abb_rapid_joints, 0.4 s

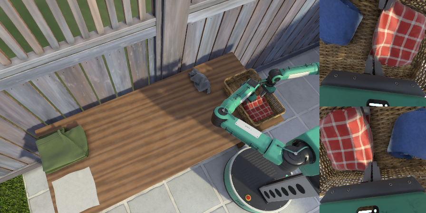R joints 79 33 -97 101 89 -74 -22, 529 -91 851, -14 15 -98, 99 0 -14, 2. L joints 80 27 -98 98 89 -73 -19, 532 41 851, -13 -14 -98, -99 0 13, 3. Torso joints 637. Base. Camera 136 956 2326, 39 -19 -90, -43 -90 1
T_ROB_R: MoveAbsJ [79.5,33.5,-97.3,101.3,89.4,-73.9,-22.3], vmax, fine, tool0;
T_ROB_R: g_MoveTo 2.1;
T_ROB_L: MoveAbsJ [80.5,26.6,-98.4,98.0,89.4,-73.5,-18.6], vmax, fine, tool0;
T_ROB_L: g_MoveTo 3.2;
Set_torso [637.1];
Set_base [0.0,0.0,0.0];

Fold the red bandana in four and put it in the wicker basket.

T_ROB_R: MoveAbsJ [78.9,32.9,-97.3,99.4,89.5,-73.8,-23.6], vmax, fine, tool0;
T_ROB_R: g_MoveTo 3.0;
T_ROB_L: MoveAbsJ [79.7,25.9,-98.3,95.7,89.8,-73.4,-20.3], vmax, fine, tool0;
T_ROB_L: g_MoveTo 5.8;
Set_base [0.1,0.2,0.0];
